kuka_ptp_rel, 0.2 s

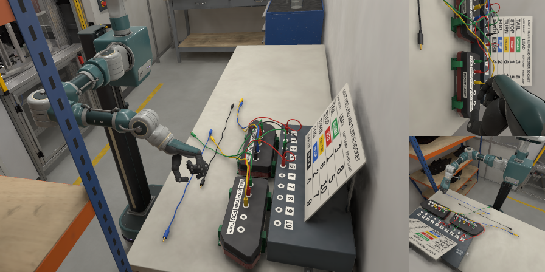R joints 86 97 -92 100 79 -38 -43, 495 -543 158, 30 -53 -79, 80 60 -9, 12, tips 17 28 106, 17 66 108, 6 44 74, -10 40 66, -22 39 59. Torso joints 715. Base. Camera 776 -1198 788, -28 79 -55, 96 27 -10

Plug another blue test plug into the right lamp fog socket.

PTP_REL {A1 -1.61, A2 5.41, A3 -2.04, A4 3.10, A5 -14.27, A6 3.19, A7 15.35}
GRIP(11.8)
SET_torso({t1 -1.8})
